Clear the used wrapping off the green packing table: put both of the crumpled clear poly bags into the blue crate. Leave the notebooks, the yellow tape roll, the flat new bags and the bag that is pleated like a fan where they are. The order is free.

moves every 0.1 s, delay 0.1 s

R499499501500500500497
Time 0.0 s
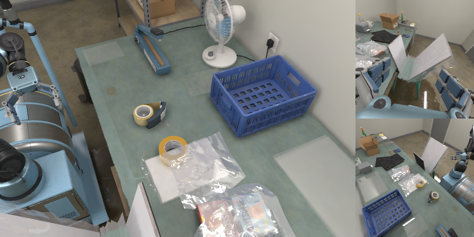C551 R389669391542545421411504454120

R507501501500499500500
R518503499501498501493
R532505498501496502500
R544506497501495502494
R551507496502493502500
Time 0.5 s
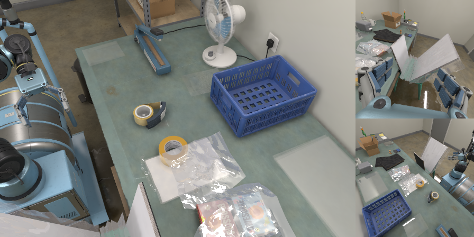C551 R399670390544547423413502451111

R554507495502493502494
R554507495502493502500
R555507496502492502495
R555507495502492502500
R554507494502492502495
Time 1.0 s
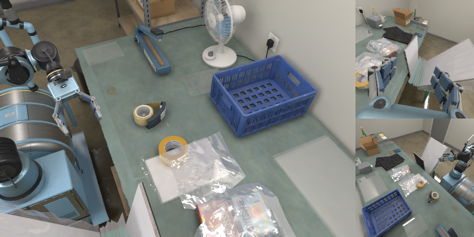C551 R427675386549552430419499442098

R554508494503492502500
R554509493503493501495
R555510492502493501500
R554510492502493502496
R554510491502492502500
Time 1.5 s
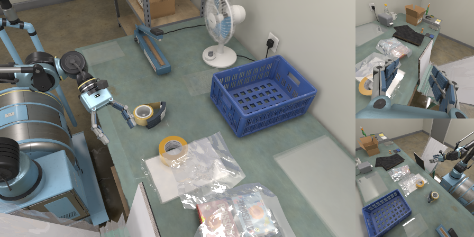C551 R458681381555557439427499432085

R554511490502493502496
R553512489502493502500
R553512489502493502496
R552513488502493502500
R553513487502493502497
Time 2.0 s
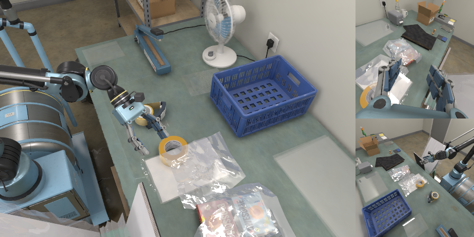C551 R483687376559561447434498424077

R552514486502493502500
R552515485502493502497
R551515485502493502500
R551515484502493502497
R550516484502493502500
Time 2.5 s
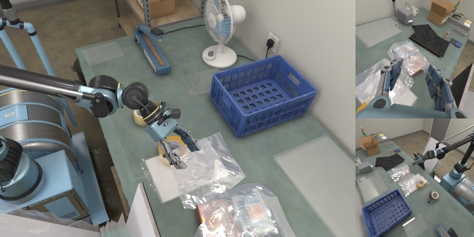C551 R510695368562566457444498417069

R551517483502494502500
R550517482502494503500
R550517482502493503495
R549518481501493502500
R549518481501494502500
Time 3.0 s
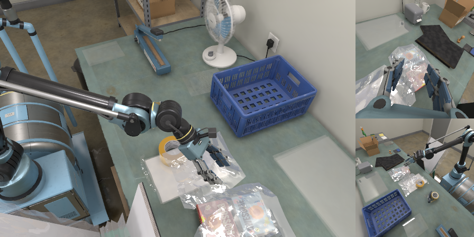C551 R536704358562571467454499411063

R549517482502494502500
R548516482502494502497
R541514485502495501500
R531511489501496501500
R518506494
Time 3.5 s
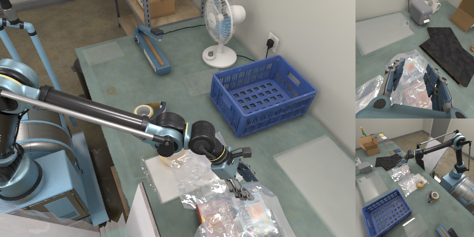C551 R559713349562574475462500407060

R508502498500498500500
hold
hold
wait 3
R499498502
hold
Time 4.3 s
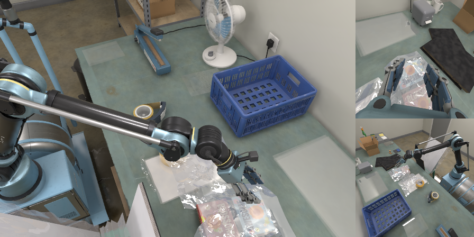C551 R562714348563574476465500406060

hold
hold
R502509499
R505520497
R508530495500501500500
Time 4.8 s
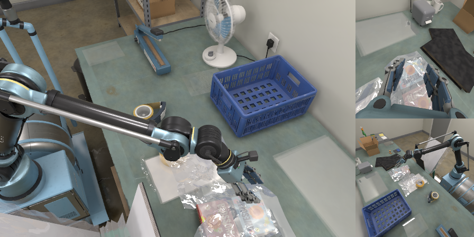C551 R562715348563574476465500406060

R508535494
R509538493
R509538494
R508536495
R506532496
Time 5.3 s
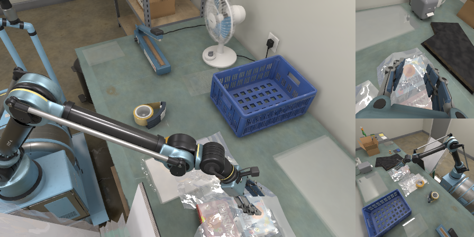C551 R567733344563574476464500407060

R503527498
R502523500
R501518500
R500515500
R499508501
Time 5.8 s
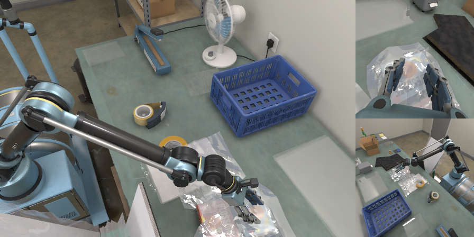C551 R569748343563574476464500407060

R499502501500501500460
R500500501500501500490
R500501501500500500490
R500501501500500500490
R500501501499500500490
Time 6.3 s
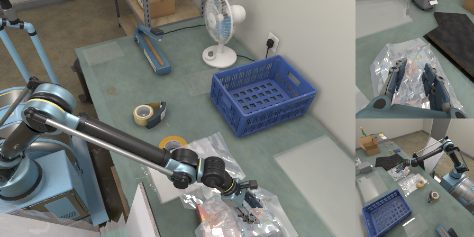C551 R569750343563574476463500407049

R500502501499500501490
R500502501500500501490
R500502500500500500490
R500501500499500500490
R500501500499500501490
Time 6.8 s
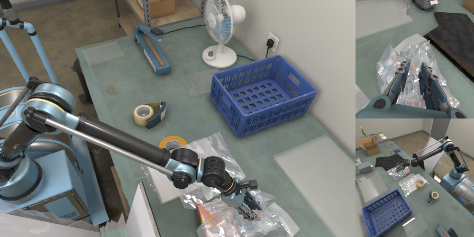C551 R569750343563574476464501407027

R501501501499500501490
R500501500500500500490
R500501501500500500493
R500501500499500500494
hold
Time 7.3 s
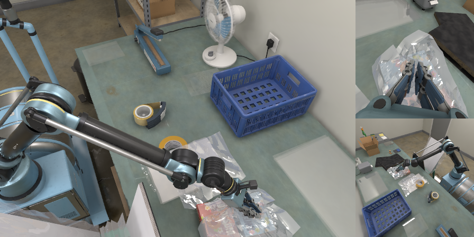C551 R569750343563574476464501407007

hold
hold
hold
R500492501
R500482501
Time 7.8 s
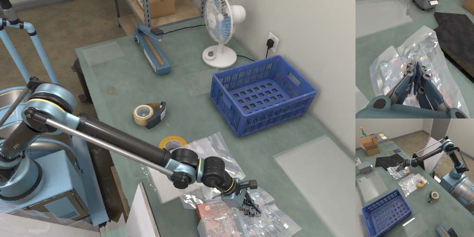C551 R569750343563574475464500407003

R499472501
R499467501
R500462501
R500458501500500500500
R500457501
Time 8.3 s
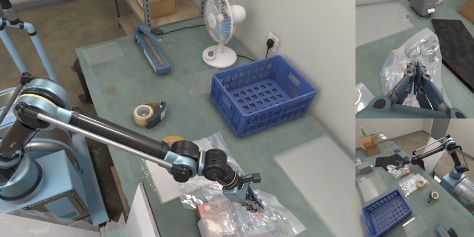C551 R569737343562574475464500407003

R499460501
R500468501
R500476501
R500487501
R500495501
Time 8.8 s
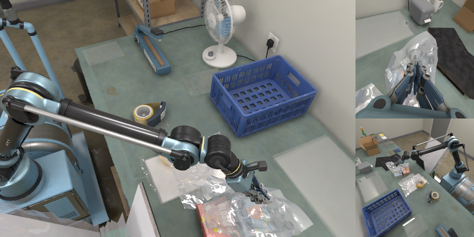C551 R569718343562574475464500407003

hold
hold
hold
hold
hold
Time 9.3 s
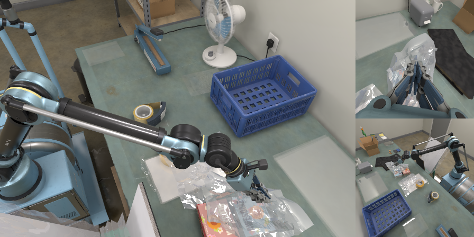C551 R569718343563574475464500407003

hold
hold
hold
hold
hold
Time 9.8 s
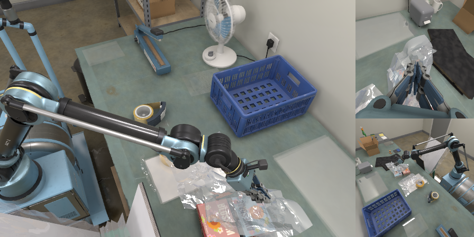C551 R569718343563574475464500407003

hold
hold
hold
hold
hold
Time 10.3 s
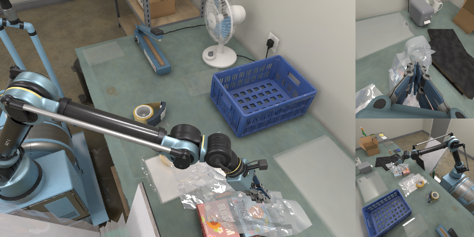C551 R569718343563574475464500407003

hold
hold
hold
hold
hold
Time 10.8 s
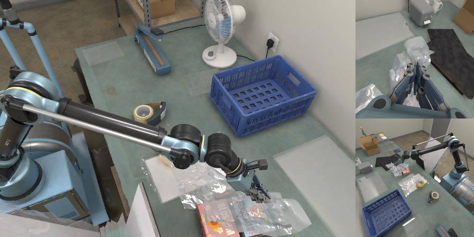C551 R569718343563574475464500407003

hold
hold
hold
hold
hold
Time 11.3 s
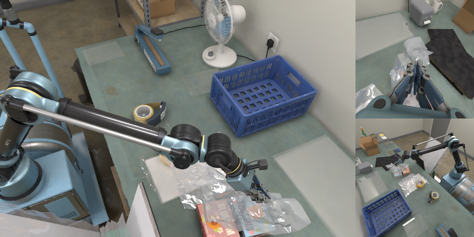C551 R569718343563574475464500407003

hold
hold
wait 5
R500487503
R501473505
R501458508500499500500
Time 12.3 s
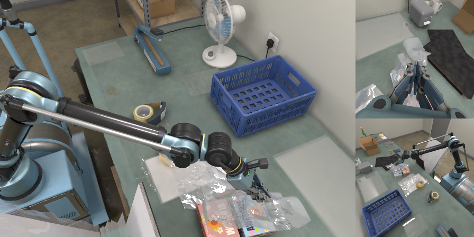C551 R569715343563574475464500407003

R502451510
R502446514500499499500
R504446518500498498500
R506449525500497498500
R509454533499496497500
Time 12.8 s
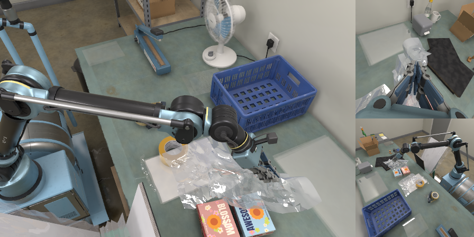C551 R571689350563574477466500406003

R511462541499496496500
R512470547499495495500
R513480553499495494500
R514487555500495493500
R514494556500494493500
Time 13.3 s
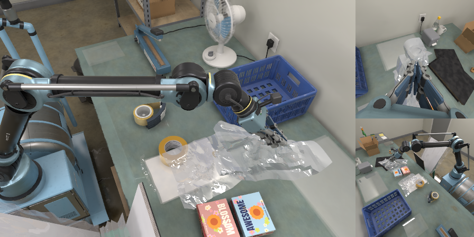C551 R577674372570569481473501404003

R514497556500494494500
R514499556499494494500
R514499556499494494500
R514499556500494494500
R514499556500494494500
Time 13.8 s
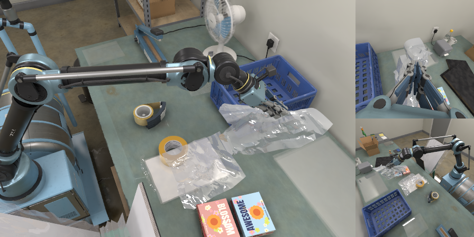C551 R585673403579560489484503401003

R514499556500494494500
R514499556499494494500
R514499556499494494500
R514499556500494494500
R514499556500494494500
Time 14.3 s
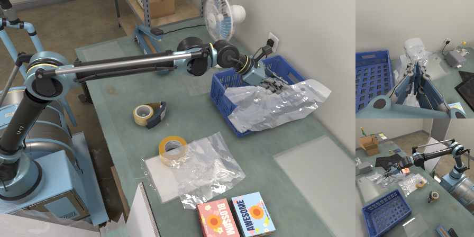C551 R592673429585553496494503400003

R514499556500494494500
R514499557500494494500
R514499556499494494500
R513499556499494494500
R513500556500494494500
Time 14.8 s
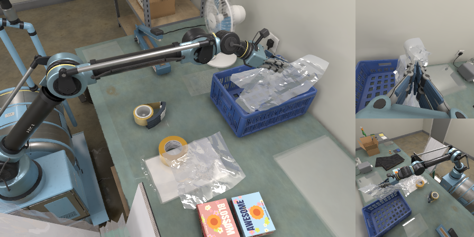C551 R599672457590544504504502400003

R514502555500494494500
R514506555500494495500
R512515550499495497500
R510526545499495500500
R508537533499496503500
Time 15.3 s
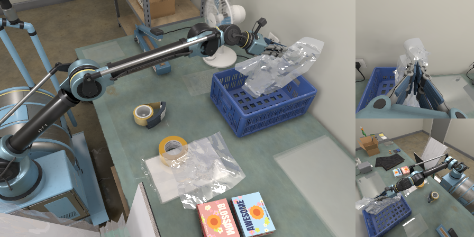C551 R606677484592538513514500401003

R506545523499497505500
R502549513498498507500
R500551506498499508500
R499551502499499509500
R500552501499499509500
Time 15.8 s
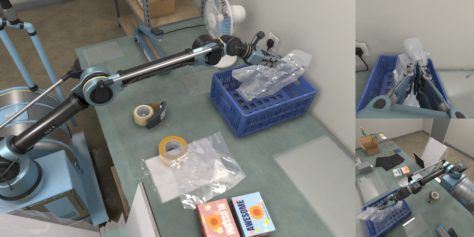C551 R608704493586549515518500402003

R500551500498499510500
R499551501498500510500
R499548501498500509500
R499544501498500507500
R499538500499500506500
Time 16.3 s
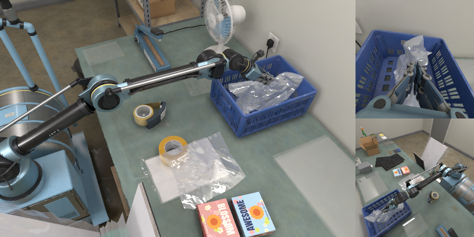C551 R608728493578560514518500402003

R499533501499500505500
R499527501499500504500
R500522501
R500512500500500502500
hold
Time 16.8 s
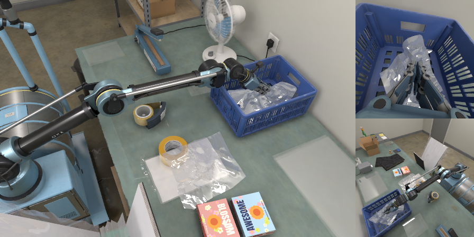C551 R608743492575565514518500402003

R499500501
hold
hold
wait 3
R500499501500500500540
R500499501500500500540
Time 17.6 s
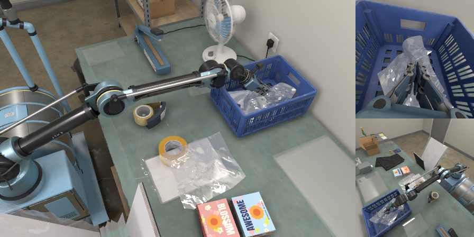C551 R608743492574566514518500402003

R499499501500500500540
R499500501500500500540
R499500501500500500540
R500500501500500500540
R500499501499500500540
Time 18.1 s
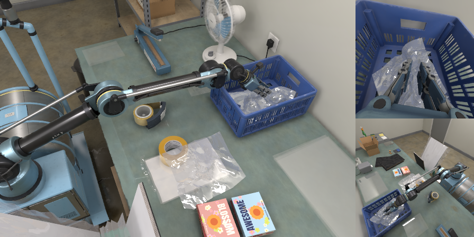C551 R608743492574566514518500402035

R500499501499500500536
hold
hold
R499497500
R496486500
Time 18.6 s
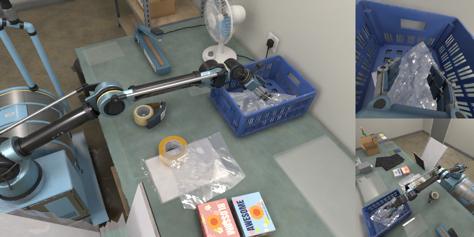C551 R608743493574566513518500402080

R493473500
R490460500
R489453499
R488449498
R487449497
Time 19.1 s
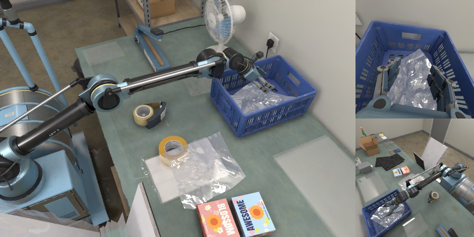C551 R604726492574566513518500402080

R484450493
R480454487500501500500
R474463477500503500500
R468473468500504501500
R465484461500504502500
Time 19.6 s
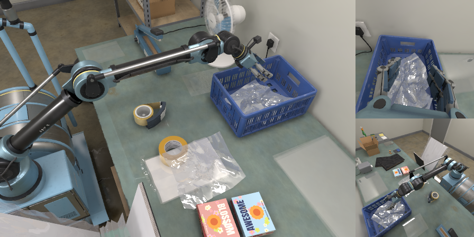C551 R594703484574566511516500401080

R464493458500504503500
R465498456500505503500
R464499455500505503500
R464500455500505503500
R464501455500505503500
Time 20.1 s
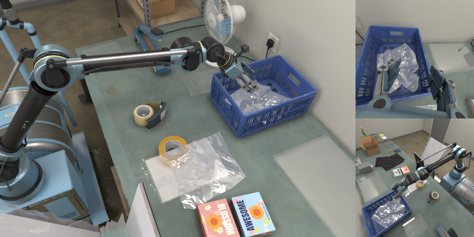C551 R575701462572569506508501400080

R465503456499505503500
R465504456499505503500
R465507456499505503500
R465510456500505503500
R467514457500505503500
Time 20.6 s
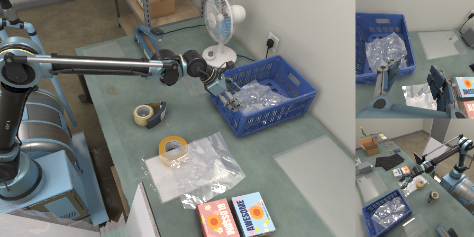C551 R557703438570572500500501400080

R467517458500505503500
R468521458499505503500
R468523459499505503500
R469525460499504503500
R469525461499504503500
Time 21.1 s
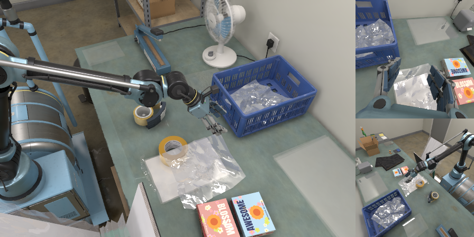C551 R540713416567574495491501400080

R470525461500505503500
R471523465500505503500
R477519472
R484513480499502502500
R493506490
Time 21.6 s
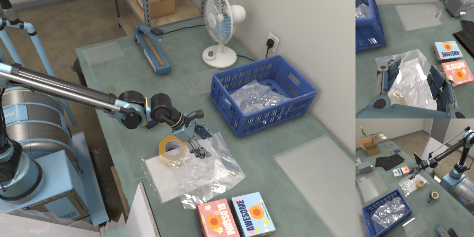C551 R526726397564577491485500401080

R498502498
hold
R500499501
R501501501
R503512501
